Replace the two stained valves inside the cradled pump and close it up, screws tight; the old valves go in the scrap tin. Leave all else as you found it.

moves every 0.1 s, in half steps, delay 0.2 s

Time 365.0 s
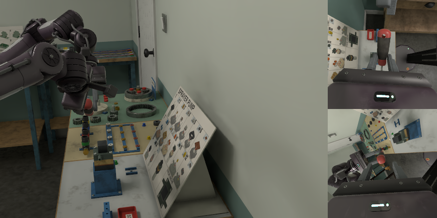C519 R444578498491557581479579442060e398551381 L442594520507585447401501489028e384547611

hold
hold
R499500497 L498500499
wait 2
L496498499
hold
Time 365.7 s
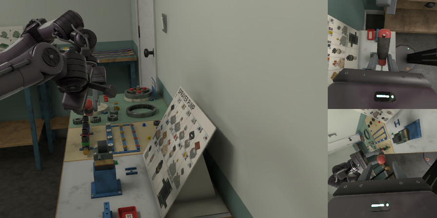C519 R444578498491557581479579442060e398551381 L442594520507585447401501489028e384547611

R497500503 L498498499
R496506520
R492516537497500501500
R492528552496500501500
R492534558
R491534554
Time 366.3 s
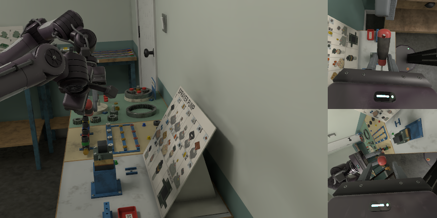C519 R444580502491558581479578442060e401550383 L442594520507585447401501489028e384547610

R492530546500500500500e528490532
R493522534
R495516523
R496510513
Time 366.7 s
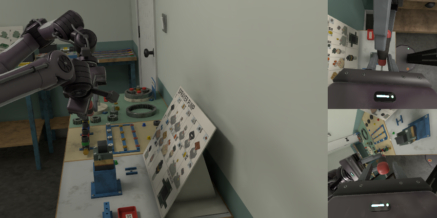C519 R442588514490559580479577440060e408548390 L442594520507585447401501489028e384547610

R497502503
hold
R496498499500500500460
R496498499500500500460
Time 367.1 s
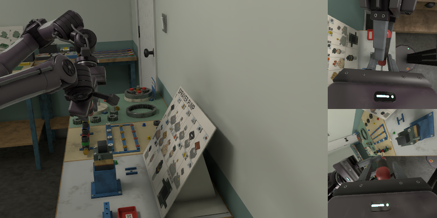C519 R442590517491559580479577440060e410548393 L442594520507585447401501489028e384547610

R498498499500500500460
hold
R498500499500500500460
R497498501501500498470
